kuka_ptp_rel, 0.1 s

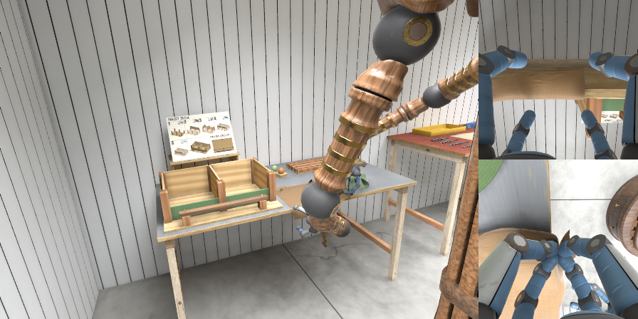R joints 28 66 -117 69 74 -58 -82, 704 -148 39, 0 0 -100, -70 72 0, 2, tips 0 -12 173, 11 0 172, 1 9 172, -9 -2 171. L joints 63 25 -127 69 -72 -48 76, 662 128 -26, 95 -2 -31, -21 71 -67, 123, tips 0 71 179, 72 0 179, 0 -71 179, -71 0 179. Torso joints 530. Base. Camera -408 789 683, 92 -27 -30, -31 -95 -7

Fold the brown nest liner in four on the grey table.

R: GRIP(0.0)
L: PTP_REL {A1 -0.71, A2 -0.33, A3 0.83, A4 -0.62, A5 -0.49, A6 0.12, A7 0.47}
L: GRIP(123.2)
